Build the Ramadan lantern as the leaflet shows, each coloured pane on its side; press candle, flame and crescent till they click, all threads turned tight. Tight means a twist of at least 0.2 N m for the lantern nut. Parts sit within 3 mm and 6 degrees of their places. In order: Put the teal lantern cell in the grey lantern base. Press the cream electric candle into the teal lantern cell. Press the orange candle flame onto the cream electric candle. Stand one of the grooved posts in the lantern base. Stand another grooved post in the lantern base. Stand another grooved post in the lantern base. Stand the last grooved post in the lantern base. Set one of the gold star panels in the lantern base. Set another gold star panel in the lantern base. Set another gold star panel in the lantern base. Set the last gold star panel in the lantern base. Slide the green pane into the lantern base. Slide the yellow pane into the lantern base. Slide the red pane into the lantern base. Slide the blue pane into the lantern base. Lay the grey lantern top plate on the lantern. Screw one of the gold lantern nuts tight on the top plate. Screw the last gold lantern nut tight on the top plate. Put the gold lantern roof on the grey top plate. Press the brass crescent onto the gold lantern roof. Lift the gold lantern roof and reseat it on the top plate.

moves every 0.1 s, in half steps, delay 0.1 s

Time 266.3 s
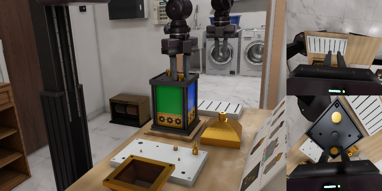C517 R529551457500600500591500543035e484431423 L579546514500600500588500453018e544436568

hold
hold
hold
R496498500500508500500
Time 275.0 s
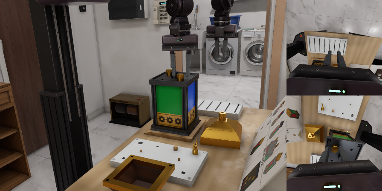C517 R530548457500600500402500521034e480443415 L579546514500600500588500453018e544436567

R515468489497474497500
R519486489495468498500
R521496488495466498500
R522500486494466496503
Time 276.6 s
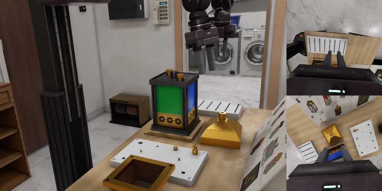C517 R550545447514598490429503429046e485434424 L579546514500600500588500453018e544436568

R519526489494466496500e504538505
R517532490494466496500e504544505
R516542493496466495500e502552504
R516552491496466495500e500550509
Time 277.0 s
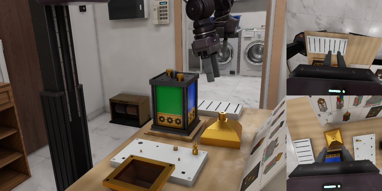C517 R555551445519598491450502413049e485440425 L578546514500600500588500453018e544436568

R510564493496468495500e500560513
R507568497498474496500e496570515
R502556499498482496500e492562512
R499538498498488496500e494548511
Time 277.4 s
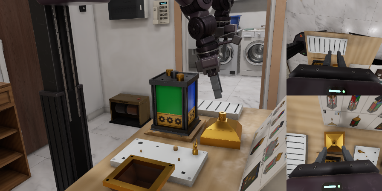C517 R559567443524597494474500404049e484456427 L579546514500600500588500453018e544436568

R497520499e495532509
R496506500e499520507
hold
hold
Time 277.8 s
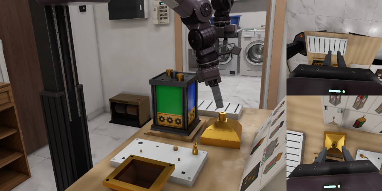C517 R559571443525597494477500403049e483459427 L579546514500600500588500453018e544436568

hold
R501520497
R506540495
R507548497
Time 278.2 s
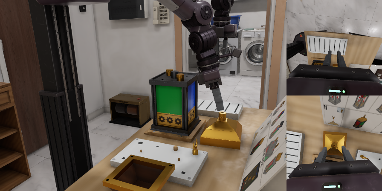C517 R559574443525597494477500403049e483461428 L578546514500600500588500453018e544436568

R507542497
R502526499
hold
hold
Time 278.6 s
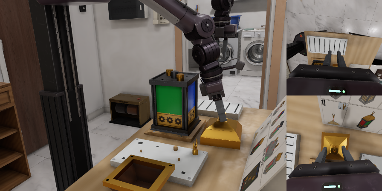C517 R562582443525597494477500403049e484469437 L579546514500600500588500453018e544436568

R493496499500500500460
R495496498500500500460
R496498500500500500460
hold
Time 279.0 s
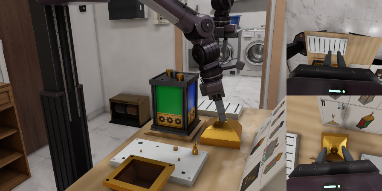C517 R562582442525597494477500403047e484469437 L579546514500600500588500453018e544436567

R494498501500500500461
hold
hold
hold
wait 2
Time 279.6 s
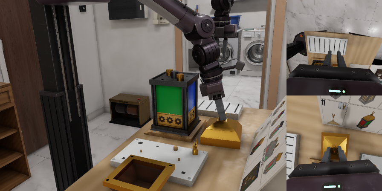C517 R562582443525597494477500403023e484470438 L579546514500600500588500453018e544436568

hold
hold
R493494499
R491494500
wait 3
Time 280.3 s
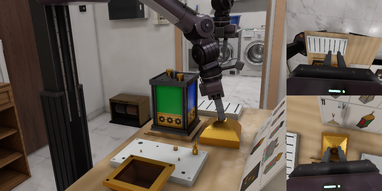C517 R561582443525597494477500403023e483469437 L579546514500600500588500453018e544436568

R495478498
R495458498
R497432497
R496412500
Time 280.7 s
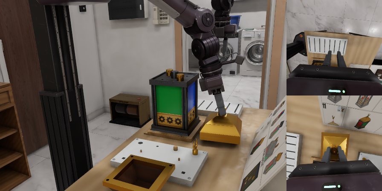C517 R561576443525597494477500403023e484466433 L579546514500600500588500453018e544436568

R496396500
R494392501
R494390501
R490390502500502500500
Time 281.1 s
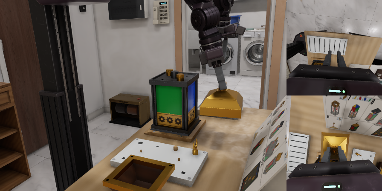C517 R561551443525597494477500403023e482447420 L579546514500600500588500453018e544436568

R481392506
R471398513500502500500
R454410521501504502500
R437424531501506502500
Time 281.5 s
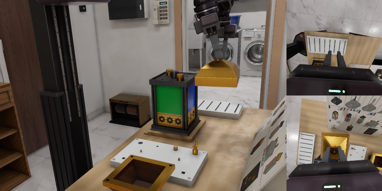C517 R556531445526596493476500403023e480437415 L579546514500600500588500453018e544436568

R422446540
R411466545500504500500
R405482548500506500500
R405494548501506502500
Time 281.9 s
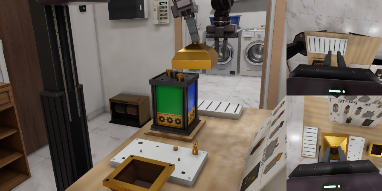C517 R539521454525596492472500404023e474430409 L578546514500600500588500453018e544436568

R412508542501506502500
R424518537e506498508
R448522526500502500500e508482512
R469520514500502500500e507490510
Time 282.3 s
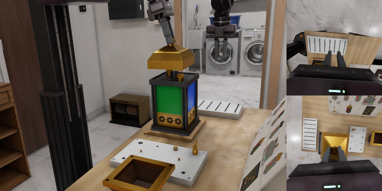C517 R522523463525597492469500405023e473430407 L578546514500600500588500453018e544436567

R484512507
R492504501
hold
hold
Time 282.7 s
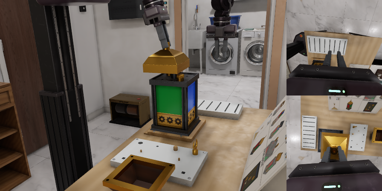C517 R520526464525597491468500405023e474429409 L579546514500600500588500453018e544436568

hold
hold
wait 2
R498500501
hold
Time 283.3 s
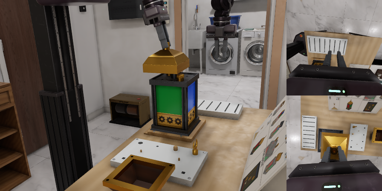C517 R520526464525597491468500405023e474429409 L579546514500600500588500453018e544436568

hold
R497498499
hold
R500498500
R510500507
R522502514
